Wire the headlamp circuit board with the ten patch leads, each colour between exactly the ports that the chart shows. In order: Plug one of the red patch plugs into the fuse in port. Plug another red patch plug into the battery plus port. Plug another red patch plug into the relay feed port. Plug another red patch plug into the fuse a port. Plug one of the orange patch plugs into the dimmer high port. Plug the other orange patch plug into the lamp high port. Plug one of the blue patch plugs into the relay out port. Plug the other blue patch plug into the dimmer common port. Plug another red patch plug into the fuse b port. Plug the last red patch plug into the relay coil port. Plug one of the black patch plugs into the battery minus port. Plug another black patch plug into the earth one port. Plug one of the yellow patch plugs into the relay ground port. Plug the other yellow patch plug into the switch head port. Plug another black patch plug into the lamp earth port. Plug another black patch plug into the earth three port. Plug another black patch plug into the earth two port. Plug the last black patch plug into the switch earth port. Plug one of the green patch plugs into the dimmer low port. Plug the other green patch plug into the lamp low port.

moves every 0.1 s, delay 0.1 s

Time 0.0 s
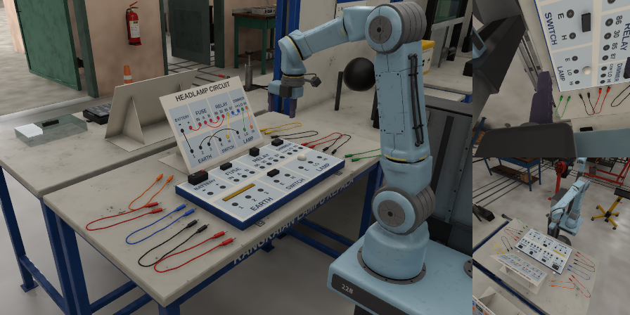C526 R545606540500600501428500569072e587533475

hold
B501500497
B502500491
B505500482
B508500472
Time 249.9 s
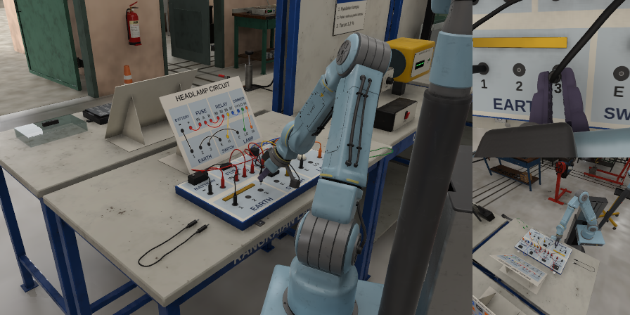C526 R522657534451582529552501585011e573551478

R501513500
R500512500
R500509500
R500504499
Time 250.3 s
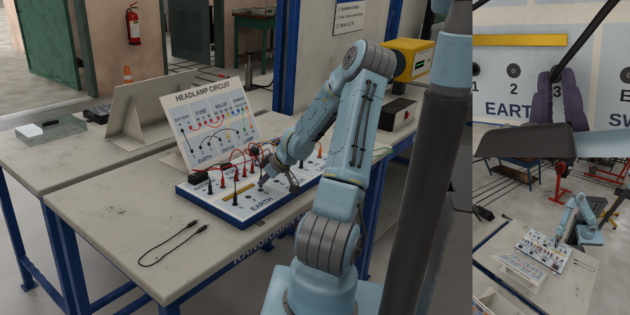C526 R522662534451582529552501585011e578555482

hold
hold
R500506500
R500509500
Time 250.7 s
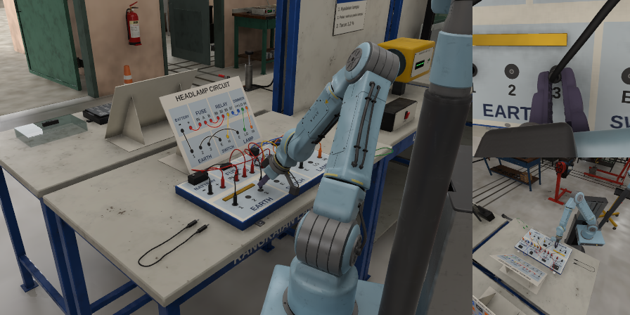C526 R522662534451582529552501585011e580556482

R500510500
R500511500
R500510500
R500506500
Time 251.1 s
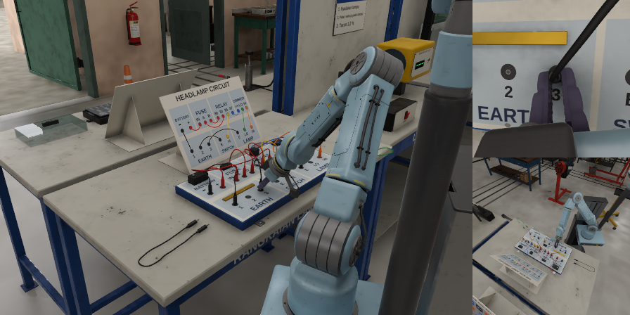C526 R522665534450582529552501586011e584560484

R500504500
R500501500
hold
R500500500
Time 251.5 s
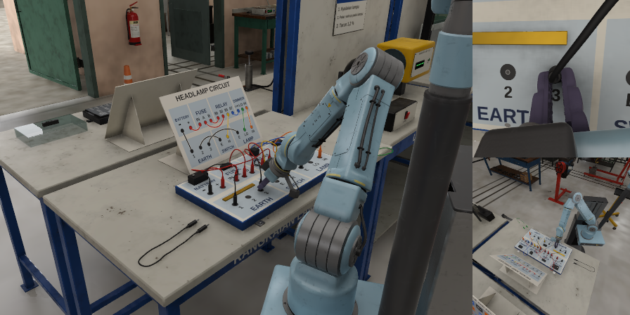C526 R522665534450582529552501586011e583560484

hold
hold
R500500500500500500510
R500500500500500500507
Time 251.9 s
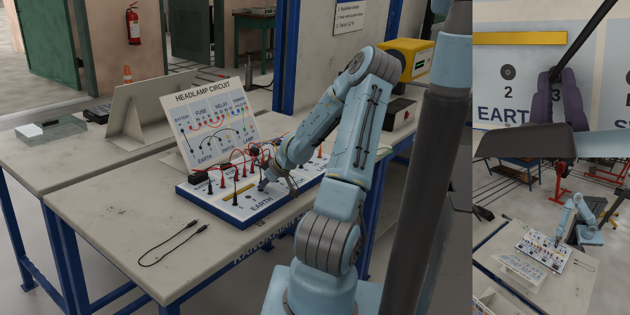C526 R522665534451582529552501585011e582559484

hold
hold
R500499499
R501497497
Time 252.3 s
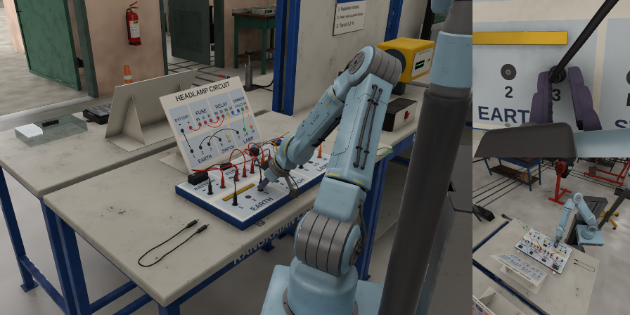C526 R522665534450582529552501585018e582559484

R503490495
R505481494
R505476493498500498500
R504474491496499494500
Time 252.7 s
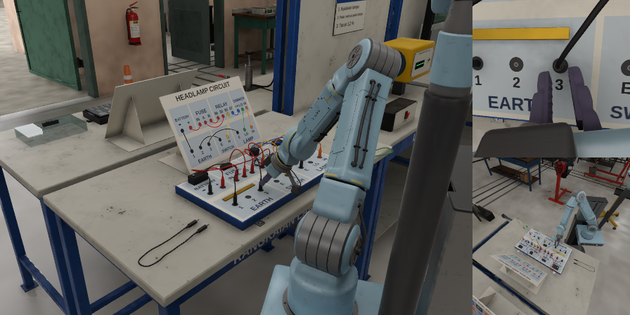C526 R523659532451582529552501585018e580554479

R501474490494499490500e445470470
R500477489493499488500e452478473
R498480488492498487500e458484476
R495481488492497486500e465489479
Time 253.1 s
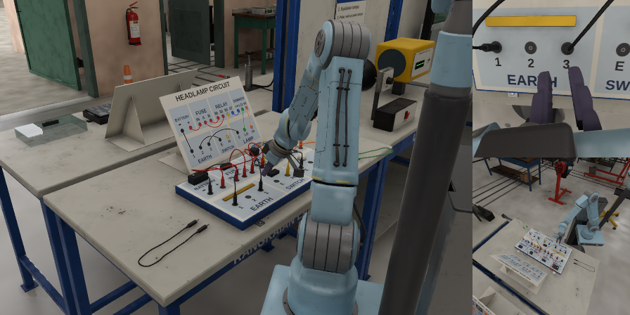C526 R524648527463591520551501586018e558541467

R494482487491497484505
R492483486491496483500
R488483483490495482500
R486484481489493480500
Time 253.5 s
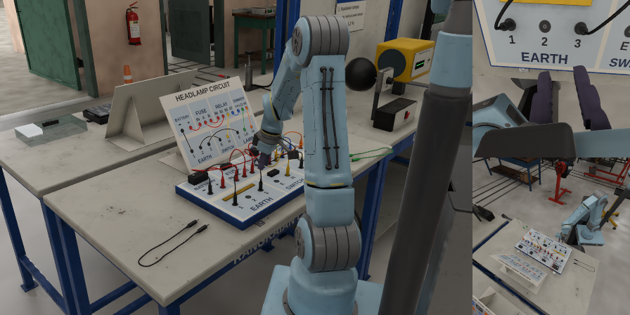C526 R521640521485599507547501588023e544537458

R483485480489491477500
R478486477490489474500
R474488475491487474500
R473491476492485475500
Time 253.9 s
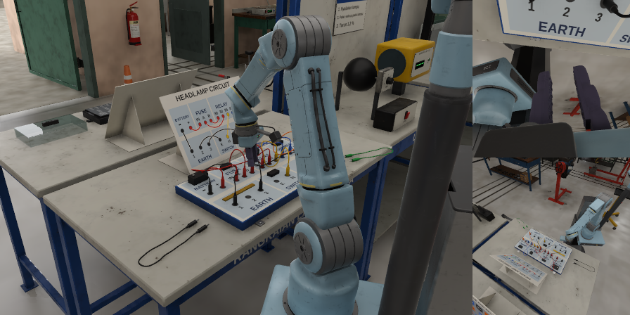C526 R513633511520598493535500594023e534537456

R470494477493482475500
R469498478495480477500
R468502478497478479500
R467506479499476481500
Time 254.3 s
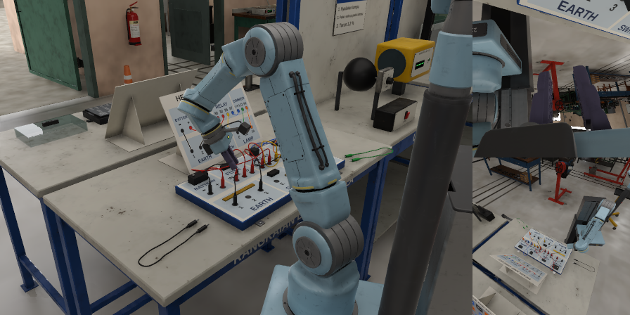C526 R500630502555584496509500600023e521541457

R467510481501475484500
R467514483502474486500
R467519484503473488500e468514494
R468524485503471491500
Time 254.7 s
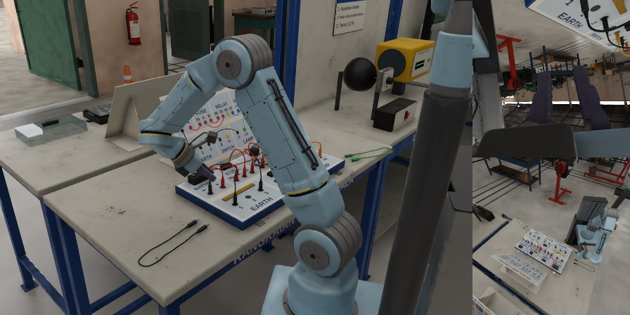C526 R486635494570568521471500596023e505546454

R470530487503471493500
R472536489503472495500
R476542490502474497500
R482545492502479499500
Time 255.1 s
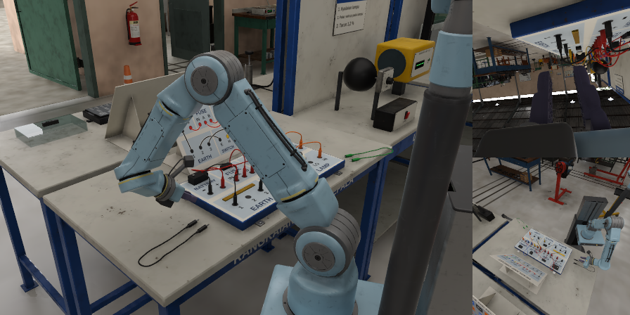C526 R472649489560560553433501575023e492554451

R489542495501487500500e476524505
R495532498500495501500
R499520500
hold
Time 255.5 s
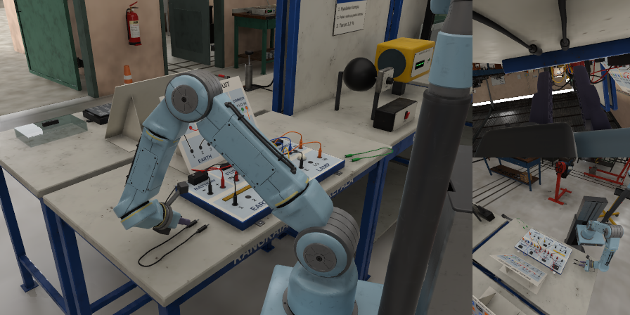C526 R468665487550559563422500562023e481563452

R500502500500500500500
hold
hold
R504502508
R508504516
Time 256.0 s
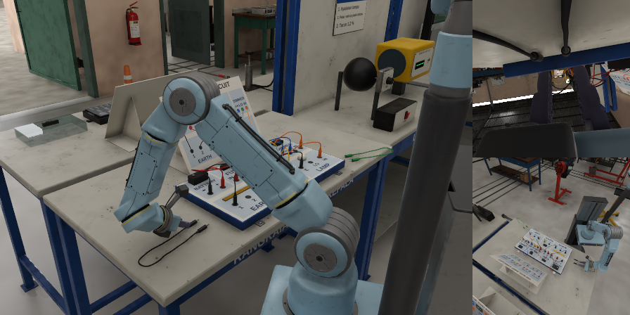C526 R468666487550559563422500562023e480565452

R509507520
R508508517
R506509512
R504510509
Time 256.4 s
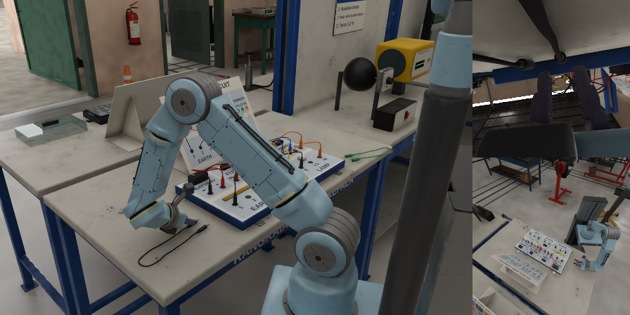C526 R471669494551559563422500562023e480567457

R502509505
R501506501
R500503500
R500501500
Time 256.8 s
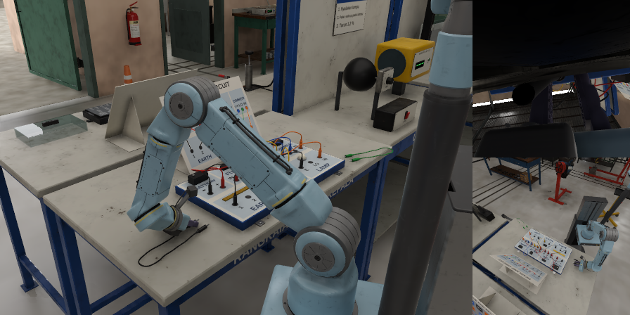C526 R473673497551559563422500562023e479569459

hold
hold
R500501500499500500477
hold
hold
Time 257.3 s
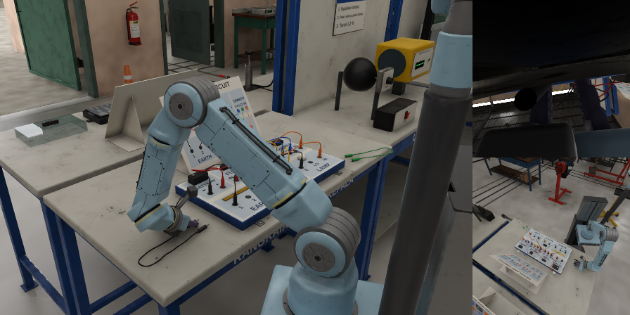C526 R473673497550559563422500562023e479569459

hold
hold
hold
hold
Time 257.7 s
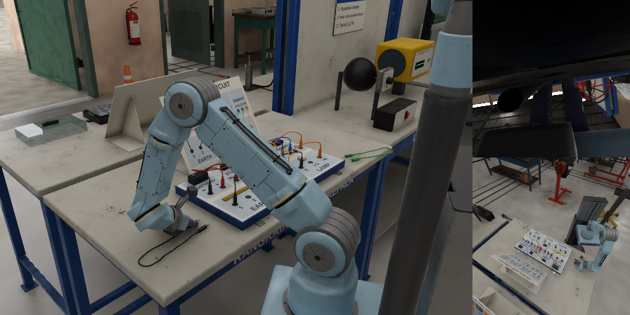C526 R472673497550559563422500562010e479569459

hold
R501487500
R502471500
R504455502497503503500
R507448505492507507500e546459498
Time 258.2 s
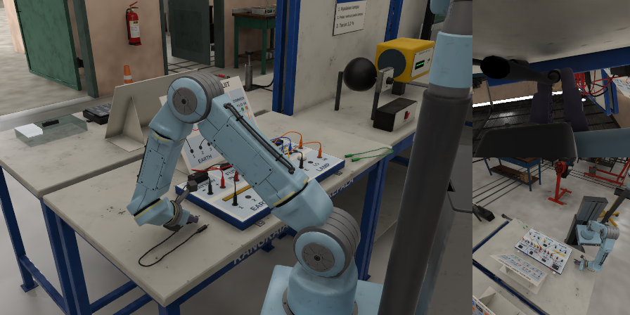C526 R473667497550559563422500562010e483564457

R513445508488511512500e558458501
R518449510485514515500
R520457511484516517500
R521467513485516519500
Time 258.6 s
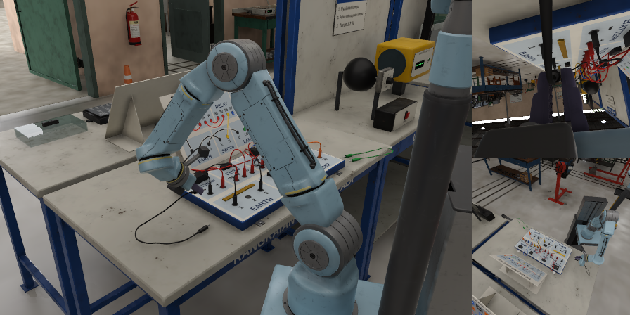C526 R479644500548576544432500573010e506547456

R522476515486517520500
R523482515487517521500
R523488516488517522500
R524493516489517523500
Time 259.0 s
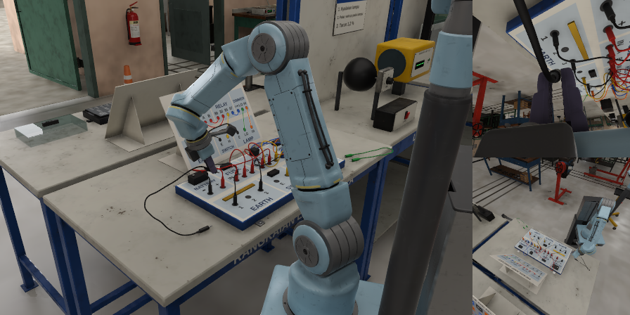C526 R488633505530594516452500588010e525539455

R523498516491517524500
R522502516493516524500
R521507516494516523500
R521511516495516522500
